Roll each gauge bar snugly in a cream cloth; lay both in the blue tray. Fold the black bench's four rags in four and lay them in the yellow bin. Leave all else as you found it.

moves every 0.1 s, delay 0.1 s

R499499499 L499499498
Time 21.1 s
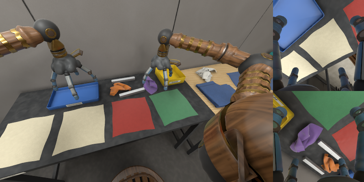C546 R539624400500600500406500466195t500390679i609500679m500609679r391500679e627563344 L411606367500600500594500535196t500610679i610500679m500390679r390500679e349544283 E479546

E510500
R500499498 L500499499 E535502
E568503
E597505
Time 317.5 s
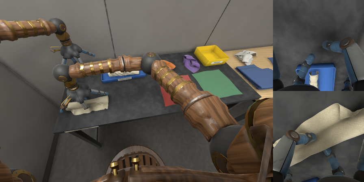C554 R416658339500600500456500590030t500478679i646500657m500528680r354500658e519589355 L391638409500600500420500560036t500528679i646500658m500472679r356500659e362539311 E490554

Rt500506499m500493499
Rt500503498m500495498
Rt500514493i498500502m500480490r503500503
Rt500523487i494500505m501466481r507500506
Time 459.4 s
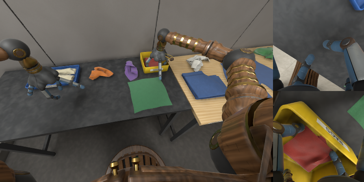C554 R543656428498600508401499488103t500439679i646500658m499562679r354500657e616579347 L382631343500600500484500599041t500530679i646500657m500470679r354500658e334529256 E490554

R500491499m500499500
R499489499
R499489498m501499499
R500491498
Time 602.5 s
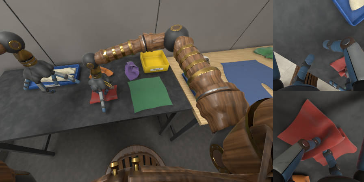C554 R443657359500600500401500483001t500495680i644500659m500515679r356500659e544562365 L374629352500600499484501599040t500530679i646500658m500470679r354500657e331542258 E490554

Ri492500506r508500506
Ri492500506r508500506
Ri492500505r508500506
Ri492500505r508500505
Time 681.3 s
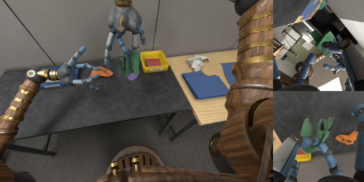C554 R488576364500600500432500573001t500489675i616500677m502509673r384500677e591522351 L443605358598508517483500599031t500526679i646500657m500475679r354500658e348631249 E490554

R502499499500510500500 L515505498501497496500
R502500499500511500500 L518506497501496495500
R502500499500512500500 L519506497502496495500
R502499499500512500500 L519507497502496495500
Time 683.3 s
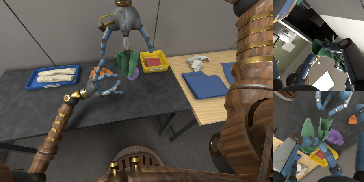C554 R489576364500600500492500600001t500489675i616500677m502509673r384500677e591523351 L471616355591480536463500593034t500527679i646500657m500474679r354500658e379661234 E490554

hold
hold
hold
hold
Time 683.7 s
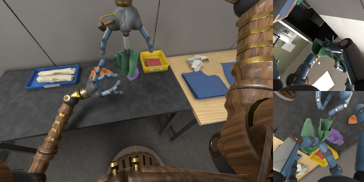C554 R489575364500600500492500600001t500489675i616500677m502509673r384500677e591523351 L471616356591480536463500593034t500527679i646500657m500474679r354500658e379661234 E490554

hold
hold
hold
hold
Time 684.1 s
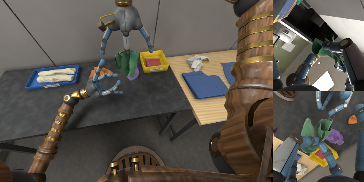C554 R489575364500600500492500600001t500489675i616500677m502509673r384500677e591523351 L471616356591480536463500593034t500527679i646500657m500474679r354500658e379661234 E490554

hold
hold
hold
L504499501
L507498502
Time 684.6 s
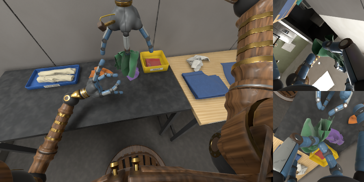C554 R489575364500600500492500600001t500489675i616500677m502509673r384500677e591523351 L471616356591480536463500593034t500527679i646500657m500474679r354500658e379661234 E490554

L509498503
L511497504
L513497505
L514496505
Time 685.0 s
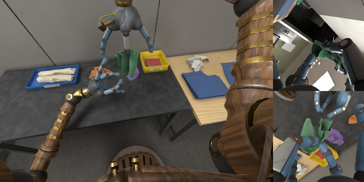C554 R489575364500600500492500600001t500489675i616500677m502509673r384500677e591523351 L475615358591480536463500593034t500527679i646500657m500474679r354500658e379661239 E490554

L514496505
L514497505e506503511
L512497504
L510497503
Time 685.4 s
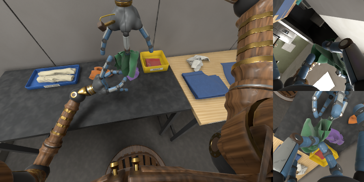C554 R489575364500600500492500600001t500489675i616500677m502509673r384500677e591523351 L480614360591480536463500593034t500527679i646500657m500474679r354500658e380661243 E490554

L507498502
L504498501
L502499499
hold
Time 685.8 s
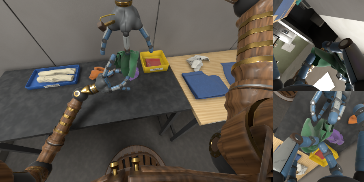C554 R489575364500600500492500600001t500489675i616500677m502509673r384500677e591523351 L483613362591480536463500593034t500527679i646500657m500474679r354500658e380661245 E490554

hold
hold
hold
hold
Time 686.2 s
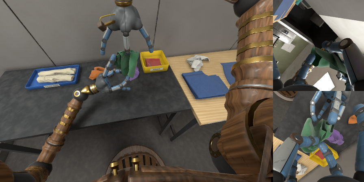C554 R489575364500600500492500600001t500489675i616500677m502509673r384500677e591523351 L483613361591480536463500593034t500527679i646500657m500474679r354500658e381661245 E490554

L500499499
hold
hold
hold
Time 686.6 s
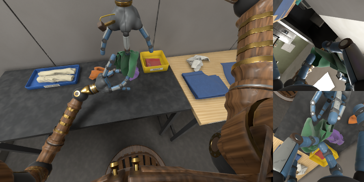C554 R489575364500600500492500600001t500489675i616500677m502509673r384500677e591523351 L483613361591480536463500593034t500527679i646500657m500474679r354500658e380661245 E490554

hold
Lt500494500m500505500
hold
Lt500494500m500505500
Lt500494500m500505500
Lt500494500m500505500
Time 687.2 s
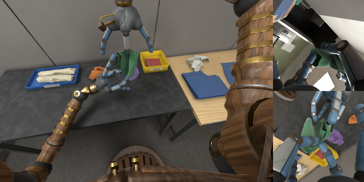C554 R489575364500600500492500600001t500489675i616500677m502509673r384500677e591523351 L483613361591480536463500593022t500520679i646500657m500478679r354500658e380661245 E490554

Lt500494500m500506500
Lt500494499m500506499
Lt500494499m500506499
Lt500494500m500506500
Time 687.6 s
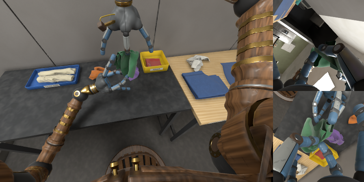C554 R489575364500600500492500600001t500489675i616500677m502509673r384500677e591523351 L483613361591480536463500593008t500512679i646500657m500485679r354500658e380661245 E490554

Lt500495500
Lt500495500m500505500
Lt500493501m500507500
Lm500508501
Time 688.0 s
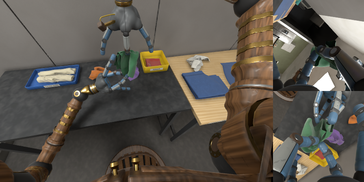C554 R489575364500600500492500600001t500489675i616500677m502509673r384500677e591523351 L483613361591480536463500593000t500507680i646500657m500488681r354500658e380661245 E490554

Lm500509499
Lt500489495i498500502m500513492r502500501
Lt500483492i494500505m500521487r507500506
Lt500480489i492500506m500526483r508500506
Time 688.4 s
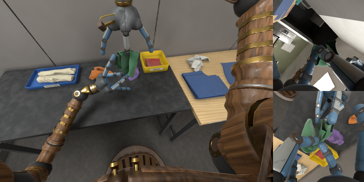C554 R489575364500600500492500600001t500489675i616500677m502509673r384500677e591523351 L483613361591480536463500593000t500505682i644500659m500488683r357500660e380661245 E490554

Lt500482490i492500506r508500506
Li492500506r508500506
Li492500505r508500505
Li492500505r508500505
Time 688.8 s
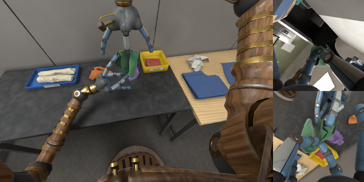C554 R489575364500600500492500600001t500489675i616500677m502509673r384500677e591523351 L483613361591480536463500593000t500505681i635500666m500488683r366500666e380661245 E490554

Li492500505r508500505
Li493500504r508500505
Li493500504r508500505
Li493500504r509500504
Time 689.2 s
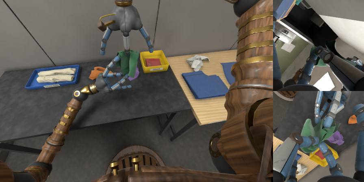C554 R489575364500600500492500600001t500489675i616500677m502509673r384500677e591523351 L483613361591480536463500593000t500505681i625500672m500488683r375500673e380661245 E490554

Li494500503r508500504
Li494500503
Li495500503
hold
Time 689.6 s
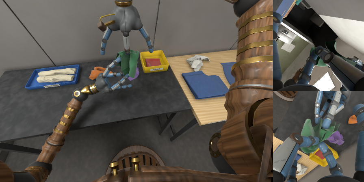C554 R489575364500600500492500600001t500489675i616500677m502509673r384500677e591523351 L483613361591480536463500593000t500505681i618500675m500488683r384500677e380661245 E490554

hold
hold
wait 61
R501500499500502500500 L496499497
R501501499500503500500 L490499495500500501500
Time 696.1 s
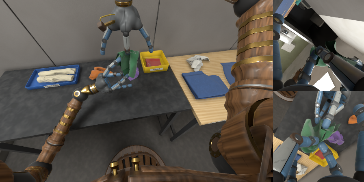C554 R489575364500600500492500600001t500489675i616500677m502509673r384500677e591523351 L483613361591480536463500593000t500505681i616500677m500488683r385500677e380661245 E490554

R502501499500504500500 L484499493499500502500
R503502500500505500500 L481498492499500502500
R503503500500505500500 L478497491499500502500
R503503500500505500500 L477497490499501503500
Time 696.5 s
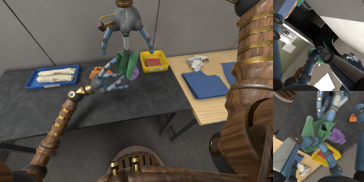C554 R490577364500600500499500600001t500489675i616500677m502509673r384500677e592523351 L475613359591483537463500593000t500505681i616500677m500488683r385500677e375658240 E490554

R503503500500506500500 L478493490499501504500e484489494
R504503501500506500500 L480489492499501505500
R504502501500506500500 L483485493498502508500
R504502500500506500500e503497498 L487482494496503510500
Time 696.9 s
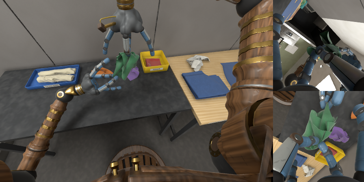C554 R490578365500600500506500600001t500489675i616500677m502509673r384500677e593523351 L467611356592488536463500593000t500505681i616500677m500488683r385500677e368653237 E490554

R503503500500506500500 L489479495496503510500
R503503500500506500500 L490477495497503510500
R504503500500505500500 L492480495497502509500
R504502499500504501500 L495483496498502507500
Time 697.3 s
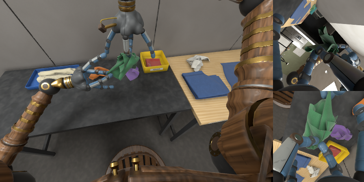C554 R492580365500600499516501599001t500489675i616500677m502509673r384500677e594522350 L461603353594505532468500595000t500505681i616500677m500488683r385500677e351636243 E490554

R503501499500503501500 L497487497499502504500
R502500500500502500500 L498491498499501503500
hold
L500498499
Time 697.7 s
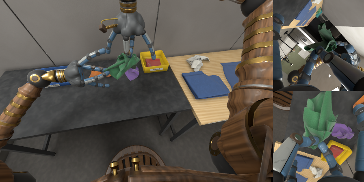C554 R492581366499600499521501598001t500489675i616500677m502509673r384500677e595522349 L459597352594515530470500595000t500505681i616500677m500488683r385500677e343624247 E490554

hold
hold
hold
hold
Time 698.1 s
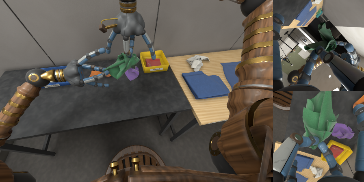C554 R492580366500600499521501598001t500489675i616500677m502509673r384500677e595522349 L459597352594514530470500595000t500505681i616500677m500488683r385500677e344625247 E490554

hold
hold
hold
hold
hold
